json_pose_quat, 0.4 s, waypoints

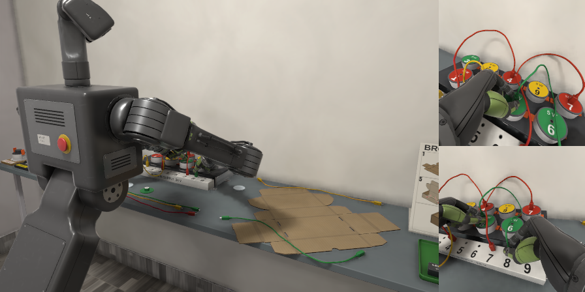R 585 18 870, 7 69 -72, 100 -2 8, 0, tips 17 36 125, 17 51 126, 7 43 64, -10 41 57, -22 41 52. L 642 126 893, 53 -48 -70, -72 -69 -7, 0, tips 17 -38 124, 16 -58 125, 6 -45 62, -10 -43 56, -22 -41 51. Base. Camera -524 -746 1339, 83 49 -26, 51 -86 0
{"right": {"position": [0.585, 0.018, 0.870], "rotation": [0.236, -0.651, -0.660, -0.292], "gripper": 0.000, "thumb": [0.017, 0.036, 0.125], "index": [0.017, 0.051, 0.126], "middle": [0.007, 0.043, 0.064], "ring": [-0.010, 0.041, 0.057], "little": [-0.022, 0.041, 0.052]}, "left": {"position": [0.642, 0.126, 0.893], "rotation": [0.121, 0.842, -0.372, 0.371], "gripper": 0.000, "thumb": [0.017, -0.038, 0.124], "index": [0.016, -0.058, 0.125], "middle": [0.006, -0.045, 0.062], "ring": [-0.010, -0.043, 0.056], "little": [-0.022, -0.041, 0.051]}, "base": [0.000, 0.000, 0.000]}

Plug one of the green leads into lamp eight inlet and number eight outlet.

{"right": {"position": [0.584, 0.016, 0.859], "rotation": [0.233, -0.652, -0.663, -0.286], "thumb": [0.017, 0.055, 0.118], "index": [0.020, 0.033, 0.118], "middle": [0.007, 0.045, 0.062], "ring": [-0.010, 0.041, 0.056], "little": [-0.022, 0.042, 0.051]}, "left": {"position": [0.642, 0.126, 0.891], "rotation": [0.122, 0.843, -0.371, 0.369], "thumb": [0.020, -0.063, 0.113], "index": [0.021, -0.033, 0.114], "ring": [-0.010, -0.042, 0.057], "little": [-0.021, -0.041, 0.052]}}
